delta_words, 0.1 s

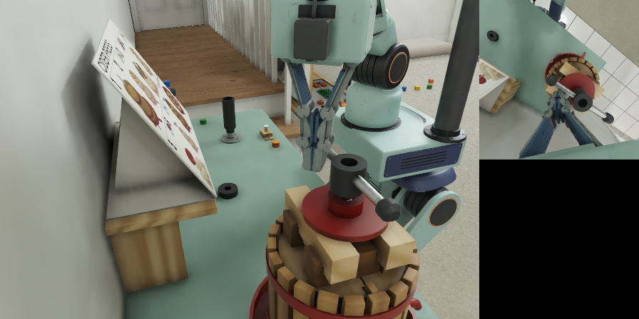R 81 224 393, -1 100 -1, 91 0 -42, 0. Base. Camera 1317, -3 50 87, 100 5 0

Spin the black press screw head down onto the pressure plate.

R right 1 up 1 near 1 B500500500
